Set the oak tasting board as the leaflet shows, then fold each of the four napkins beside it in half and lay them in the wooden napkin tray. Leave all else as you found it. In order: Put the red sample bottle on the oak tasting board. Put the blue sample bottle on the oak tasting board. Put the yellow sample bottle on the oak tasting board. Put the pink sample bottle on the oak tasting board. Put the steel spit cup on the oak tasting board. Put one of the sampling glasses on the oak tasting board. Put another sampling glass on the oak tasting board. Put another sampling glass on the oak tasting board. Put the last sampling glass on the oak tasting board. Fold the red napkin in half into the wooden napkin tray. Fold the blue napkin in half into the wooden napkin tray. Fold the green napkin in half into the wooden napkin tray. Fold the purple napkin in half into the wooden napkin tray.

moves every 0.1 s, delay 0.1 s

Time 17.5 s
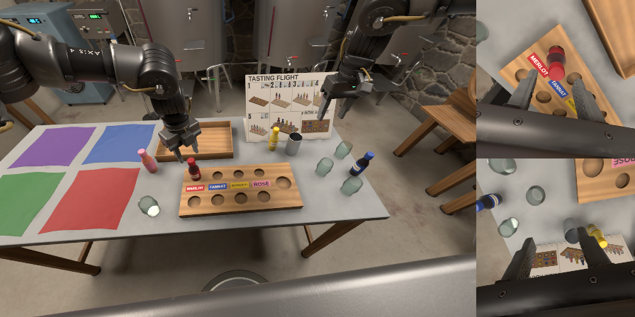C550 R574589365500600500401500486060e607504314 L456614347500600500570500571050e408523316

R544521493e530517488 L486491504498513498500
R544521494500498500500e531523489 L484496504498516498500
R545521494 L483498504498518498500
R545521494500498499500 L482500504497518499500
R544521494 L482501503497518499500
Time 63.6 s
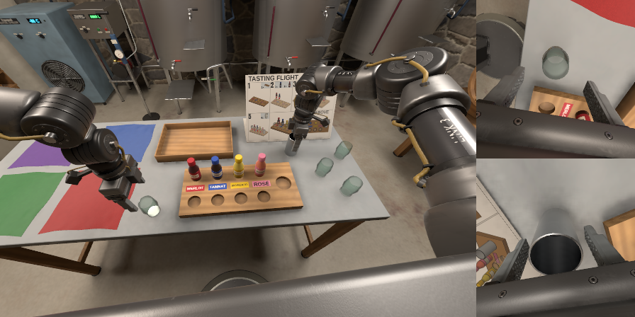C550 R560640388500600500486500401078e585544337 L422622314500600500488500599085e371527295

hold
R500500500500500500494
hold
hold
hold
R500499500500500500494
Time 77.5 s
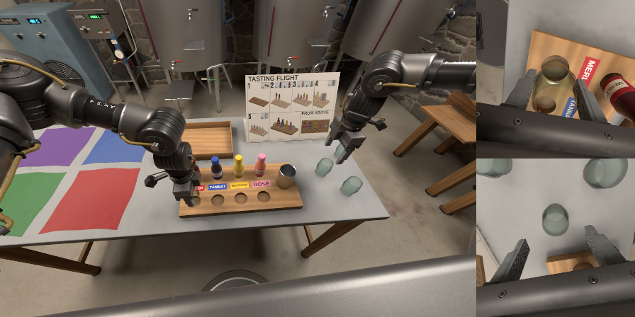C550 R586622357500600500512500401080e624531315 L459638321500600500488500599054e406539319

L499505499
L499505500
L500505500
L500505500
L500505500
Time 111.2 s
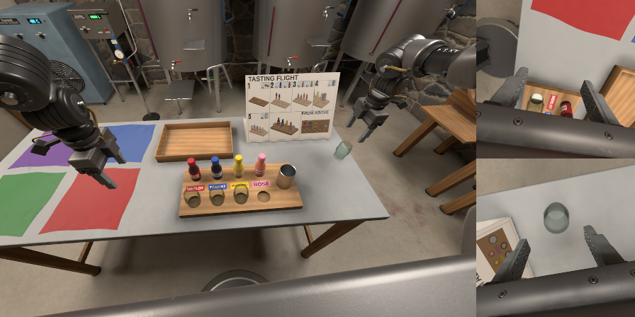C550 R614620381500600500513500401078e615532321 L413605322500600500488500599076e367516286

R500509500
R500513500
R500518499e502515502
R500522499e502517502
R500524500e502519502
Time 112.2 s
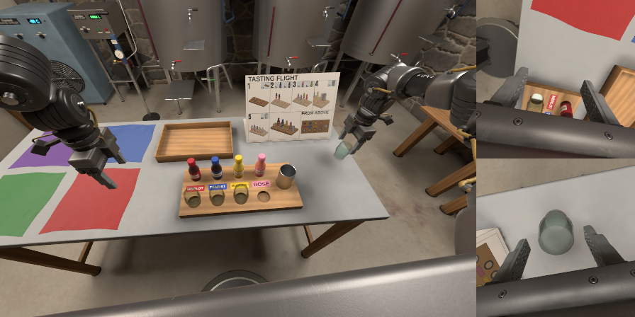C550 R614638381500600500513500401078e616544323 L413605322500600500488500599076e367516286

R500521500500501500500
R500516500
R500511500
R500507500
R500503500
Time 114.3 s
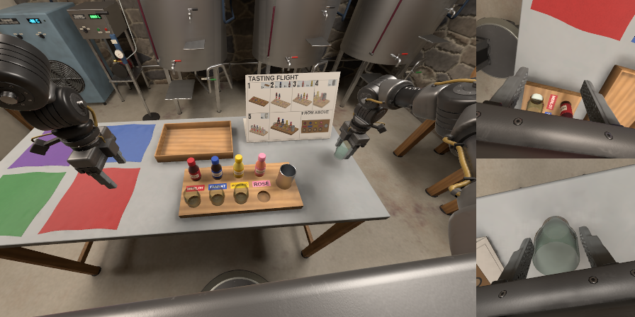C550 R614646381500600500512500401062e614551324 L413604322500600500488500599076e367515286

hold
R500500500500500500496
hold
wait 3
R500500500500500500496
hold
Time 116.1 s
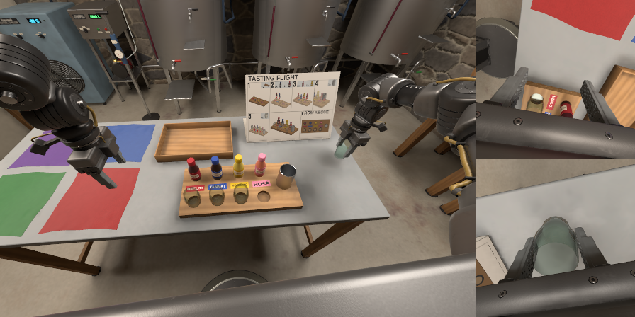C550 R614644381500600500512500401054e615550324 L413604322500600500488500599076e367515286

R499465499
R500459499
R500455500
R499454499
R496456498
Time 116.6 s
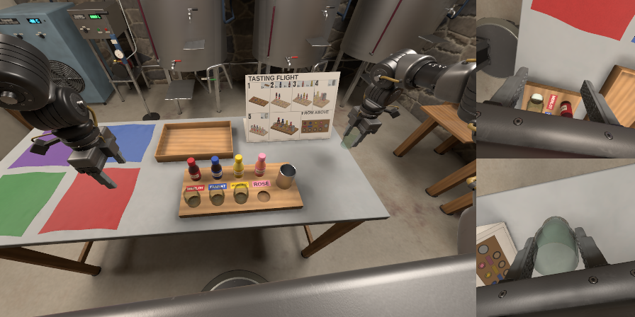C550 R614626381500600500512500401054e617541322 L413604322500600500488500599076e367515286

R492460495
R485469491e503477492
R478476487e504477491
R470486482e506482490
R463493478e507489491
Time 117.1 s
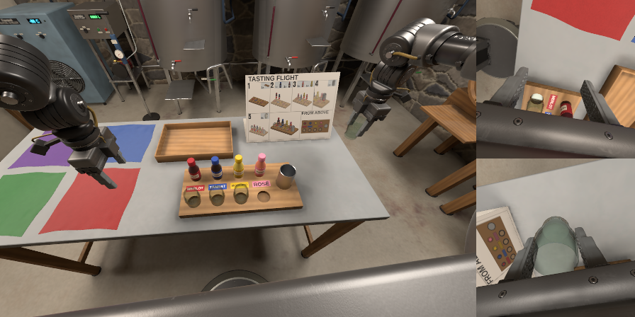C550 R607611377500600500512500401054e618529319 L413605322500600500488500599076e367515286

R459498475e504489493
R456499474e500489496
R456499473
R455499474
R456500474
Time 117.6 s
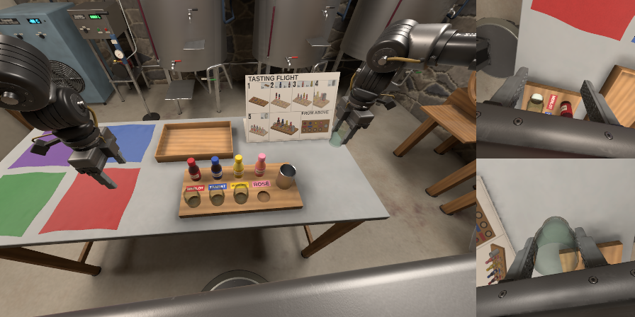C550 R585609363500600500512500401054e619524316 L413605322500600500488500599076e367515286

R455501474
R456500474
R455499474e481488509
R456500474e476483509
R456499474e474484510
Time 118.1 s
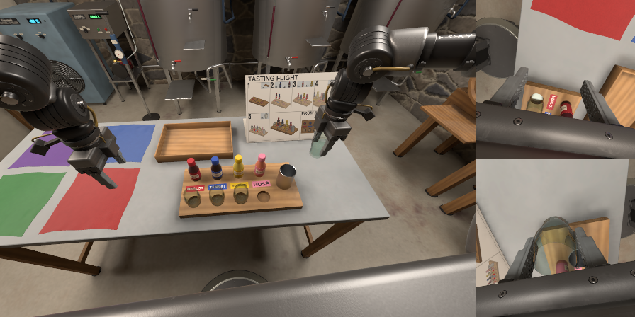C550 R565610352500600500512500401054e614522319 L413605322500600500488500599076e367516286

R456500473
R456499474
R456500474
R456500474
R457501475
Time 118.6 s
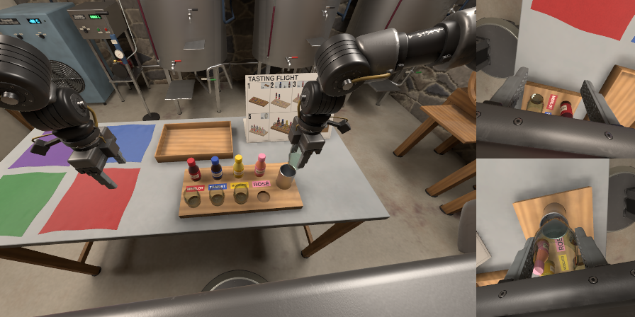C550 R544610339500600500512500401054e600517325 L413605322500600500488500599076e367515286

R457502475e459495512
R462507478
R469513481
R477523486
R484530491
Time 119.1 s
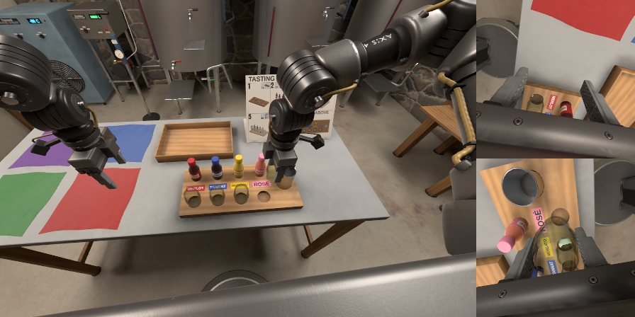C550 R526613328500600500512500401054e583517331 L413605322500600500488500599076e368516286

R493537495500499500500
R498538498
R500536500
R500531500
R500524500
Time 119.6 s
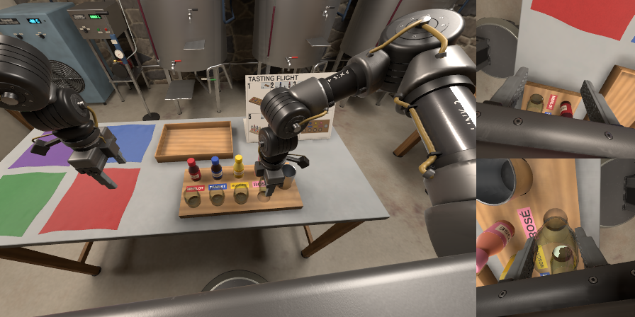C550 R522631326500600500513500401054e575531336 L413605322500600500488500599076e367516286

R501518499
R500510500
R500506500
hold
hold
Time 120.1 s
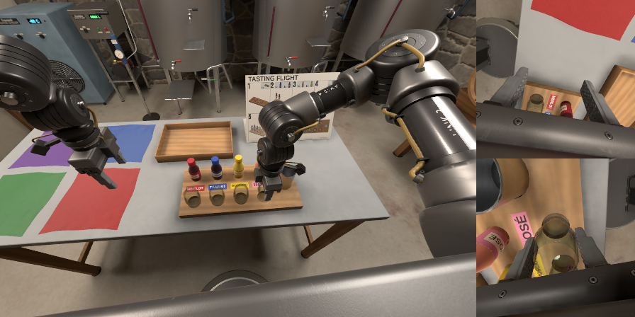C550 R523638327500600500513500401054e574538338 L413605322500600500488500599076e367516286

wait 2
R500501500
R500503500
R500505500
R500505499
R500505499
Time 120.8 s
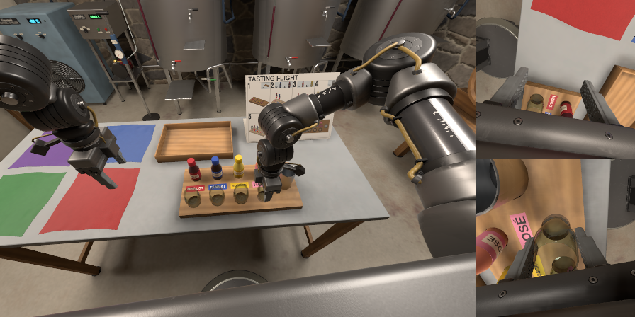C550 R522639327500600500513500401054e574539338 L413605322500600500488500599076e367516286

R501505499
R501505500
R500505500
R500505500
R500505500
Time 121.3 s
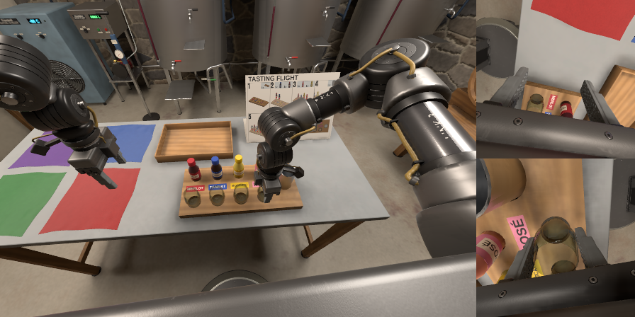C550 R522642326500600500513500401054e574541338 L413605322500600500488500599076e367516286

R500505500
R500505500
R500505500
R500500500
hold
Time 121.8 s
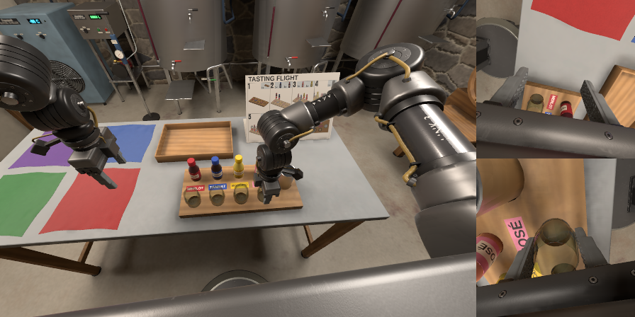C550 R522644327500600500513500401054e573543339 L413605322500600500488500599076e367516286

hold
hold
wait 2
R500499500500500500522
hold
hold
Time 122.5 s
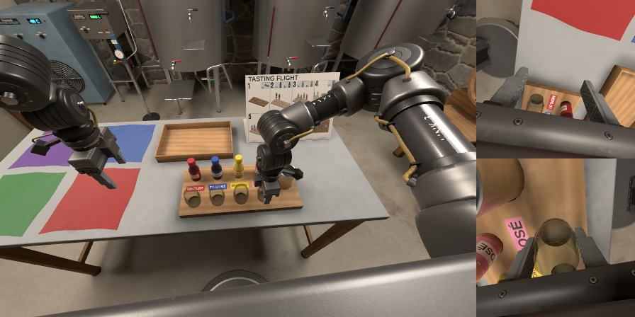C550 R523644327500600500513500401054e573543339 L413605322500600500488500599076e367516286

hold
hold
hold
R500497500
R500494500
R500487500
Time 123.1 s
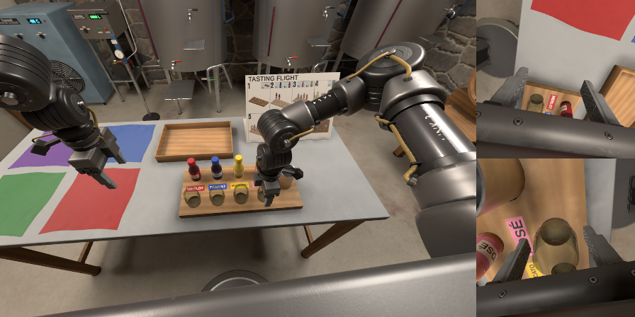C550 R522643327500600500513500401076e573543338 L413605322500600500488500599076e367516286

R501481499
R500473499
R500468499
R500464500
R501463500
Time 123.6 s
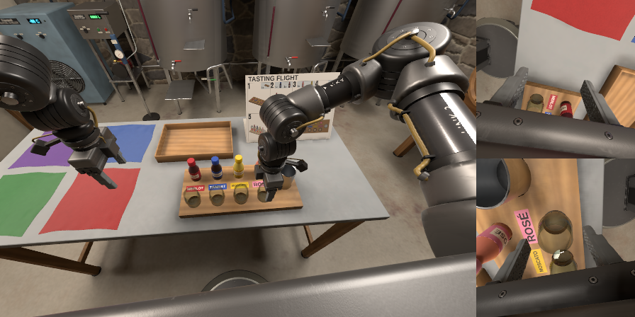C550 R523632326500600500513500401076e575535337 L413605322500600500488500599076e367516286

R502463502e507468491
R505464504
R511465508
R516466511
R521468515
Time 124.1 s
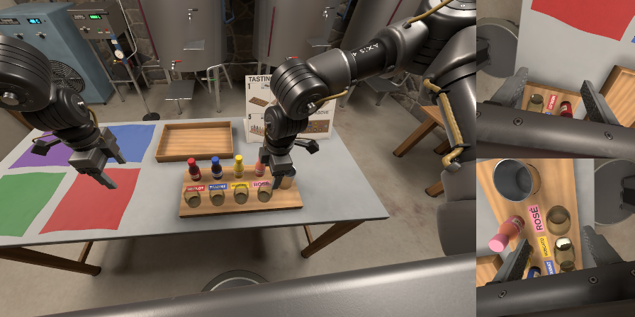C550 R526612329500600500513500401076e583519332 L413605322500600500488500599076e367516286

R523470516
R523475516500501500500
R519480513
R513487510e510488490
R508491507e504487492
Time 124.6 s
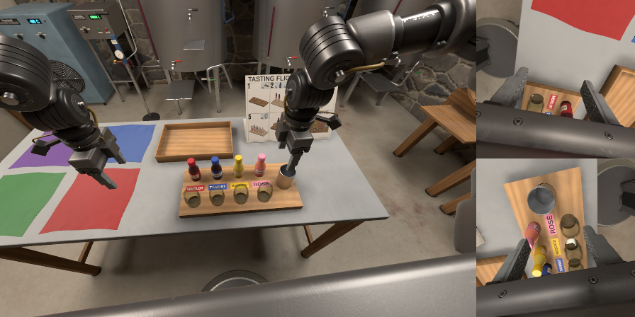C550 R535601336500600500512500401076e592513326 L413605322500600500488500599076e367516286

hold
R501498501
hold
hold
hold
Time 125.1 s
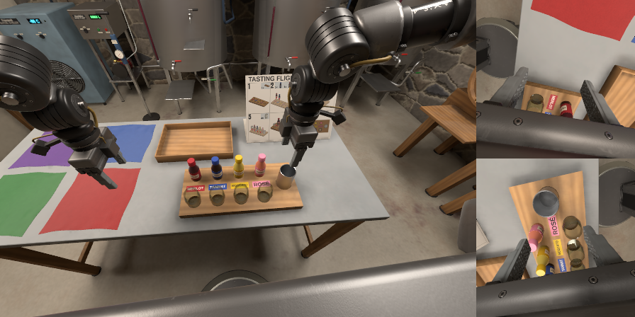C550 R537600337500600500512500401076e594510324 L413605322500600500488500599076e367516286

hold
B500500505
B500500513
B500500523
B500500532
L498500499 B500500542
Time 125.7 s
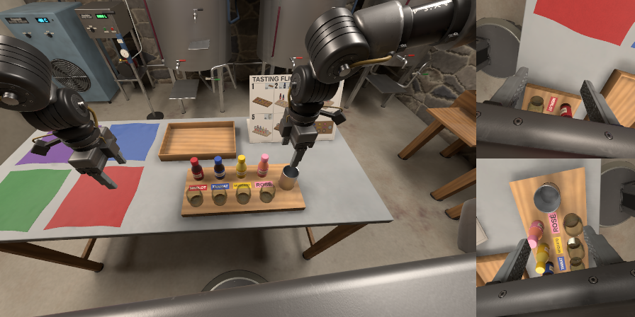C550 R537600337500600500512500401076e593510324 L413605322500600500488500599076e367516286

R498499500 B500500550
B500500557
L499500499 B500500564
R499500499 B500500571
B500500577
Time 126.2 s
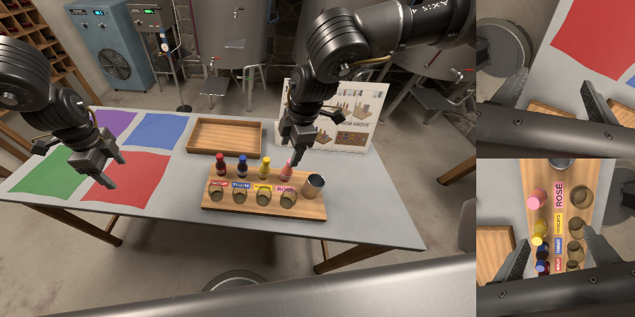C550 R537600337500600500512500401076e593510324 L412605322500600500488500599076e367516286

B500500580
B500500583
R500500500500499500500 B500500586
B500500587
B500500587
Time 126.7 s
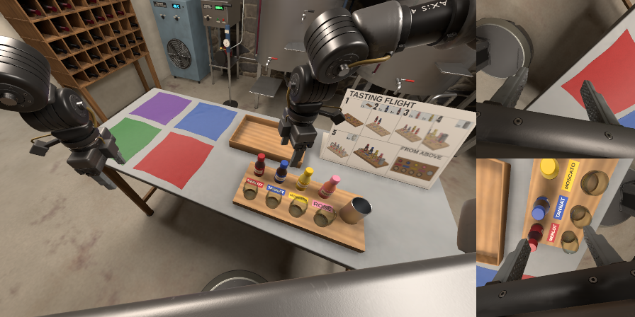C550 R536600337500600500512500401076e593510324 L412605321500600500488500599076e367516286

B500500585
B500500583
B500500581
B500500576
B500500570
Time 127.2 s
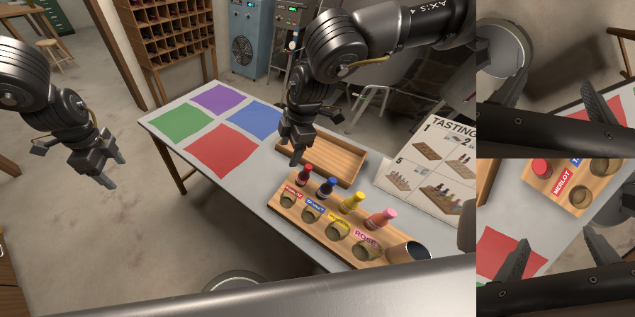C550 R536600337500600500513500401076e590510327 L412605321500600500488500599076e365516282

B500500565
B500500557
B500500549
R502500499 B500500540
B500500531
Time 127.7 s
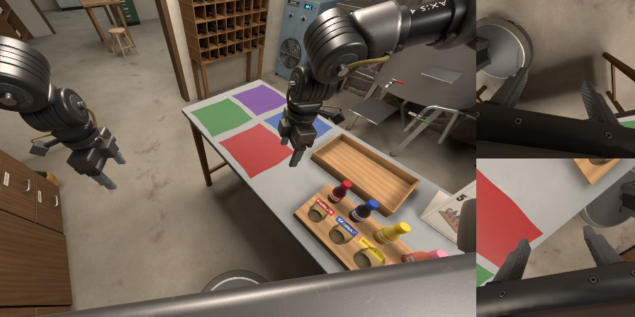C550 R536600337500600500513500401076e592510326 L412605321500600500488500599076e366516284

B500500522
R501500500500501500500 L502500501 B500500513
R502500500 B503500505
B512500500
R501500501 B525500499
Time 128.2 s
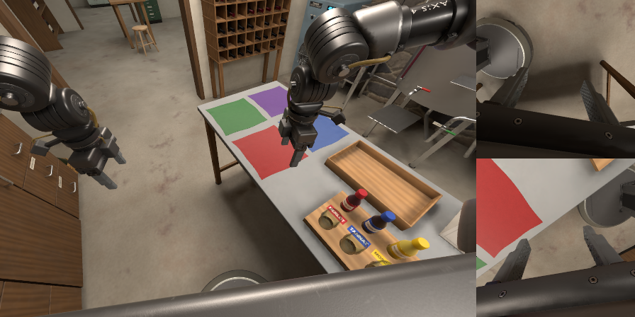C550 R537600337500600500512500401076e594510325 L413605322500600500488500599076e367516286

B539500499
B551500500
B560500500
L500501503 B564500500
B565500500
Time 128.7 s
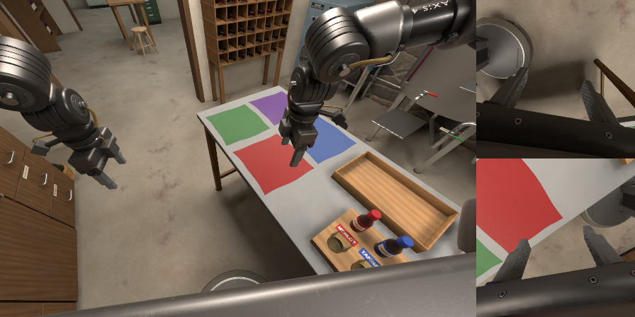C550 R537600337500600500512500401076e594510324 L413605322500600500488500599076e367516286

B562500500
B554500500
B544500500
B532500500
B517500500
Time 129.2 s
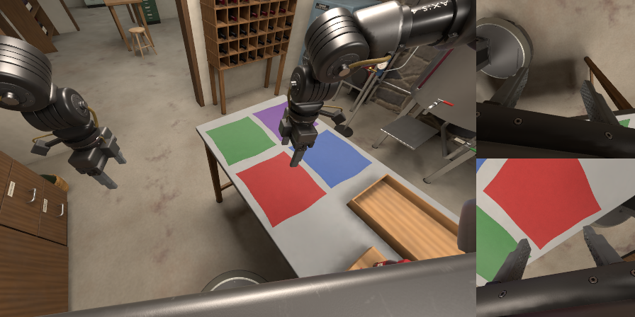C550 R537600337500600499512499401076e594510323 L413605321500600500488500599076e367516285

B506500497
B504500488
B507500475
R501501501 L501500502 B512500461
R502503504 B517499450
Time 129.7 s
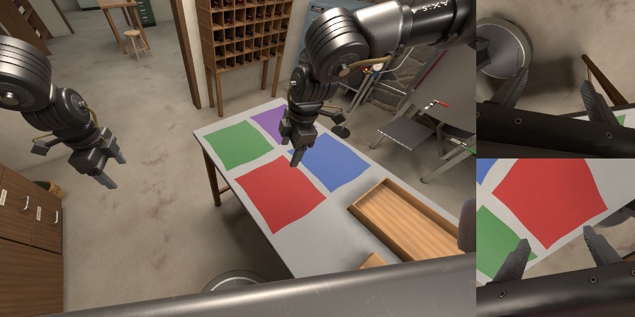C550 R537599337500600500512500401076e594510326 L413605322500600501488499599076e368516288

L502501504 B521499440
R502500501 B523499431
R502499499 L502499500 B525498426
B526498421
B527498419
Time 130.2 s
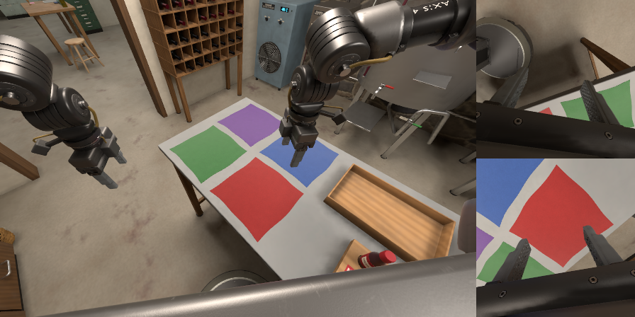C550 R537600337500600500512500401076e594510324 L413605322500600500488500599076e368516286

B527498419
B527498421
R501500499 B526498425
B523498432
B520499439
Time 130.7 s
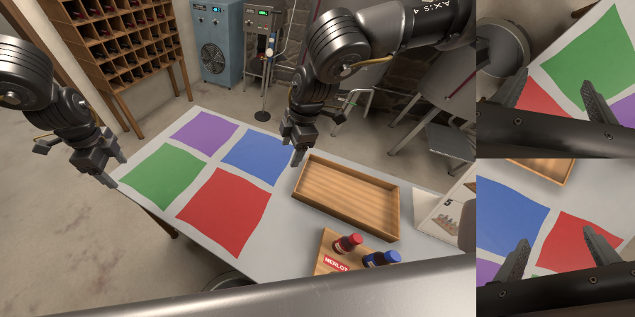C550 R537600337500600500512500401076e594510324 L413605322500600500488500599076e368516286

B517499449
R499499499 L499500498 B514499461
L499500498 B509499473
R498499499 B505499485
R498499499 L498499497
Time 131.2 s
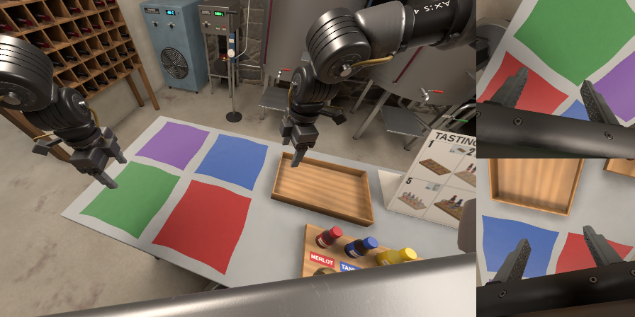C550 R537600337500600500512500401076e594510324 L413605322500600500488500599076e367516286

hold
hold
hold
hold
L501500501
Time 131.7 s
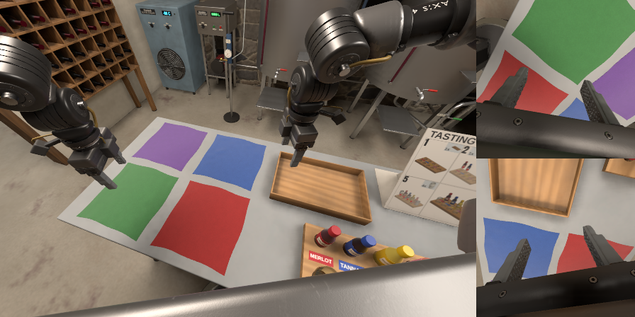C550 R537600337500600500512500401076e594510325 L413605322500600500488500599076e367516286

hold
hold
hold
hold
B500500500
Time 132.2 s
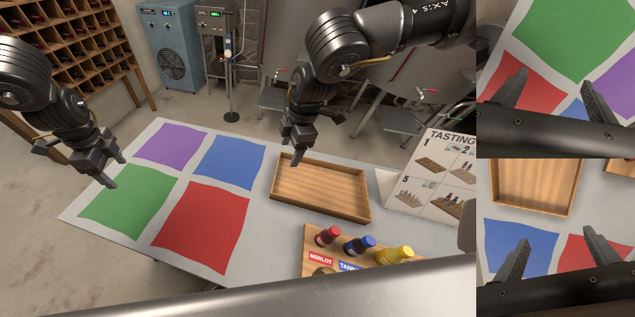C550 R537600337500600500512500401076e594510324 L413605322500600500488500599076e367516286

R498502498500501500500 L502502500500501500500
R494505494500502500496 L505504499500502500496
R487510489500503500500 L510509498500503500500
R481515486500505500496 L514513497500505500496
R475520481500507500496 L518518496500507500500
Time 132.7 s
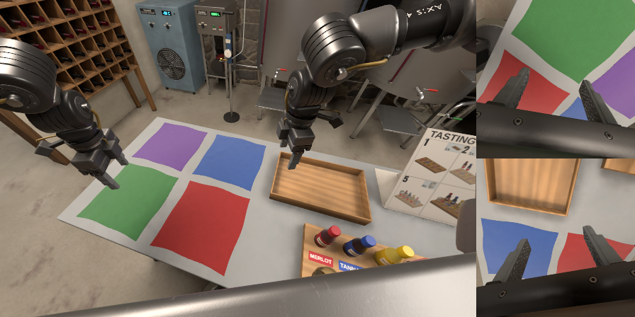C550 R535602335500600500509500400072e591511326 L415606322500600500490500599072e368516288

R471524477500508500500 L522520495500509500496
R467526474500509500496 L525523494500509500500
R466527473500509500496 L526523495500509500496
R466527473500510500500e454517512 L526524495500510500500
R466527473500510501496e453518509 L526524495500510499496
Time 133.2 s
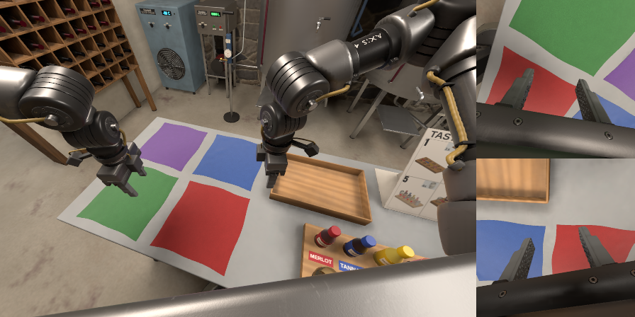C550 R520613324500600500496500400064e575518333 L425616319499600500504500600061e375522297

R466528472500510501500e451520507 L526524494500510499500
R465528472500509500496 L526523494500510500496
R466527473500509500500 L526523494500510500500
R466527473500509500496 L526524495500509500500e527515520
R469527475500509501500 L524524496500508500500
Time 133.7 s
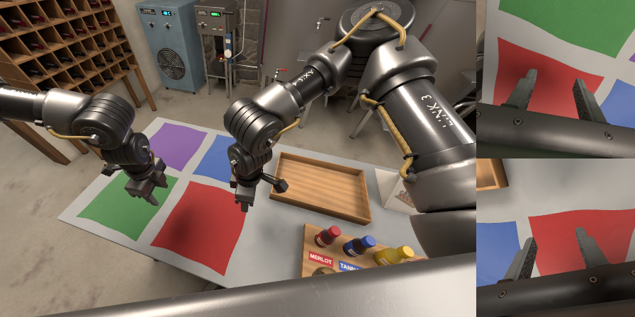C550 R504627311501600500480500402056e550528336 L438628317500600500521500598053e386530308

R473527478500508501500 L521523496500508500500
R479525483500506501500 L516523496500506500500
R485524488500504500500 L511522497500504500497
R491523493 L506522499
R496522497500501500497 L503522499500501499500
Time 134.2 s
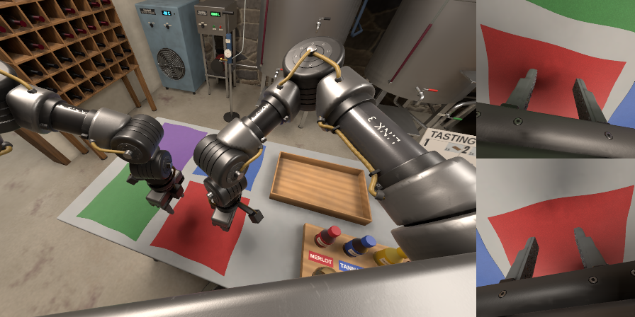C550 R491640301500600500468500405052e533541334 L447640315499600500532500595053e396538315

R499521499500500500497 L501521500
R501520500 L500520500
R501517500e498511500 L500517500
R500514500 L500514500
R500510500 L500510500
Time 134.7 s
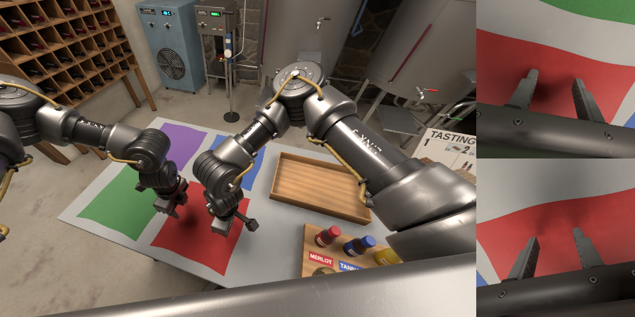C550 R491650300500600500467500406049e530550333 L448650315500600500533500595050e397547316

R500507500 L500506499
hold
hold
L500500500
hold
hold
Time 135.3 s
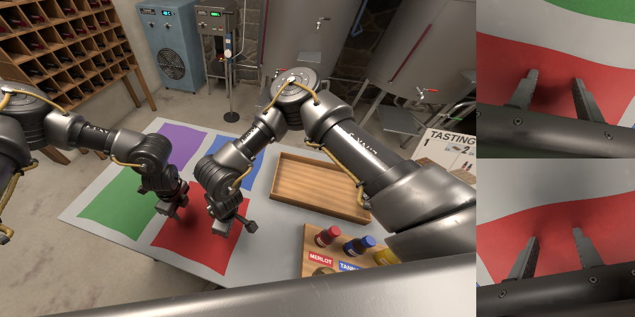C550 R490653300500600500467500405049e530552333 L448653315500600500533500595050e397550316

hold
R500501500 L501501500
R500502499 L501502500
R500503499 L500503500
R500503500 L500503500
R500503500 L500503500
R501502500 L500503500
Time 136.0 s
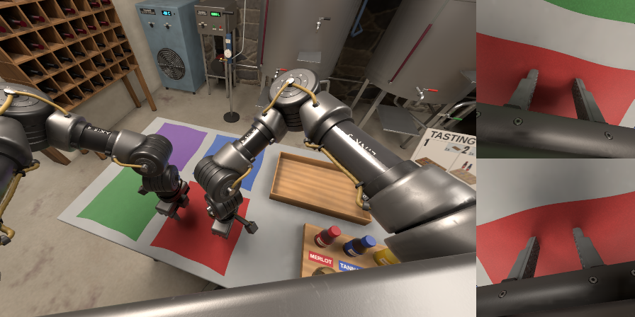C550 R490654300500600500467500405049e530553333 L448654315500600500533500595050e397551316

R501502500 L500503500
R501502500
R500503500 L500503499
R500503500
hold
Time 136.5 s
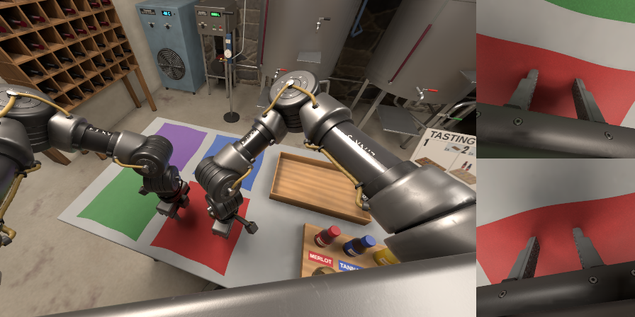C550 R490655300500600500467500405049e530554334 L448655315500600500533500595050e397552316

R500503500500500500493 L500502499500500500492
hold
R500502500
hold
R500502500500500500493 L500503501500500500493
hold
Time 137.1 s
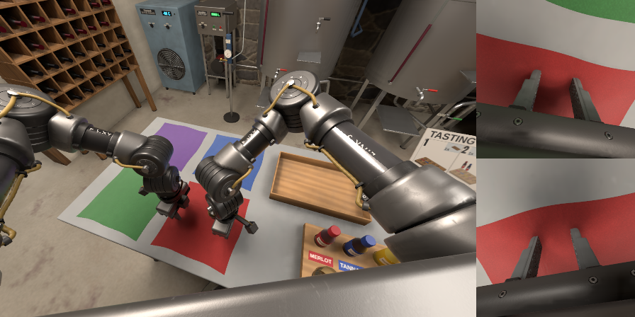C550 R490655300500600500467500406043e530554334 L448655315500600500533500595042e397552317

L500502501
hold
R500503501500500500493 L500502500500500500493
hold
R500502500 L500503500
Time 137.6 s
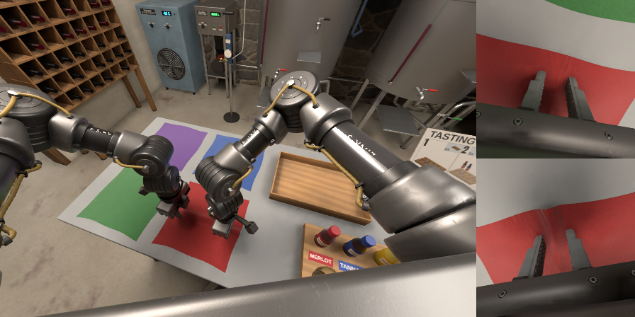C550 R490655300500600500467500406030e530554334 L448655315500600500533500595030e397552317

hold
R500502501500500500493 L500502500500500500493
hold
hold
L500503500
R500503500500500500493 L500503500499500500493
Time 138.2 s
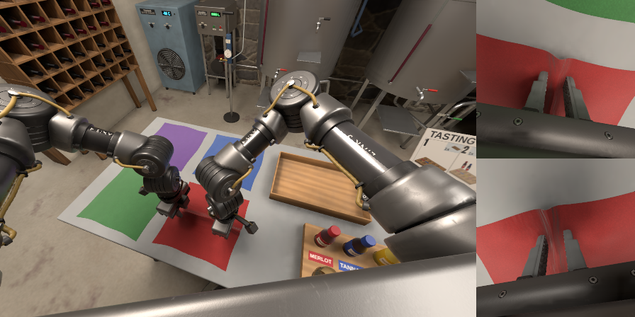C550 R490655300500600500467500406024e530554334 L448655315500600500533500594024e397552317

hold
hold
R500502500 L499502500500500500500
R500502500500500500493 L499502500500500500493
hold
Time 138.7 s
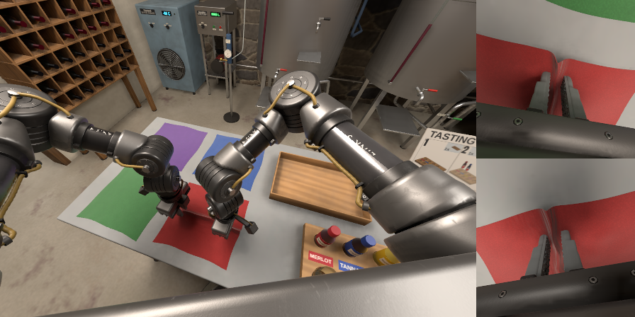C550 R490655300500600500467500406012e530554334 L448655315500600500533500595012e397552317

L500503499
hold
R500503500500500500496 L499503499500500500496
hold
L499502499499500500503
R501502501
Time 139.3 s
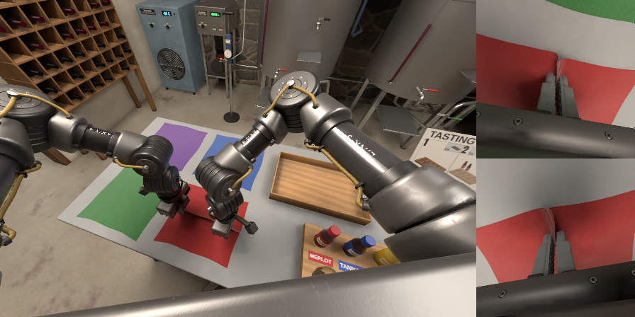C550 R490655300499600500467500406006e530554334 L448655315500600501533499595005e397552317

L499503499499500500495
R500502500500500500495
hold
R500503500
hold
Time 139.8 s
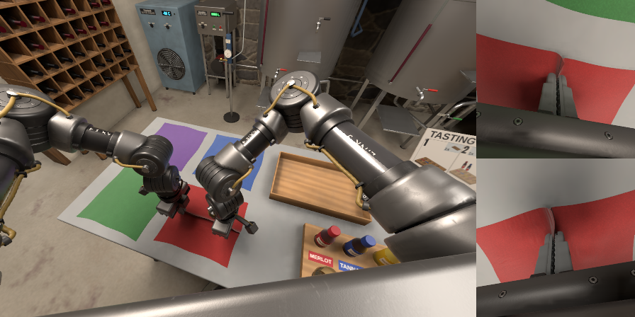C550 R490655300499600500467500406002e530554334 L448655315500600500533500595002e397552316

hold
R500502500
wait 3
R500501500 L500501499
R500500499 L500500499
R500497499 L500498499
R500494499 L499494499
R500489500 L499489500
R500486500 L500486500
